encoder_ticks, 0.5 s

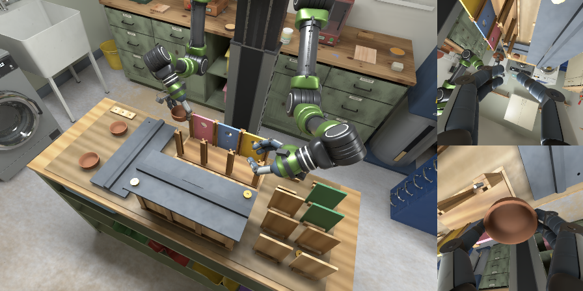R joints -1 3 126 44 -108 135, 442 -132 224, -6 8 -100, -35 -94 -5, 72, tips 0 -44 145, 12 46 146, -12 46 146. L joints 20 41 82 54 -103 -161, 634 235 378, -30 -76 -58, 95 -18 -25, 21, tips 0 20 146, 12 -18 146, -12 -19 146. Torso joints 746. Base. Camera 1062 286 936, -58 -23 -78, -41 91 4
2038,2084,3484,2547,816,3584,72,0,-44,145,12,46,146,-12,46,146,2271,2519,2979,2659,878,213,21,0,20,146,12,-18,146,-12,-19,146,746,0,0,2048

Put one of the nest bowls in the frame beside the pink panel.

1887,2097,3318,2486,929,3507,57,0,-30,144,12,37,146,-12,31,145,2271,2518,2981,2659,878,214,21,0,20,146,12,-19,146,-12,-19,147,746,0,0,2048
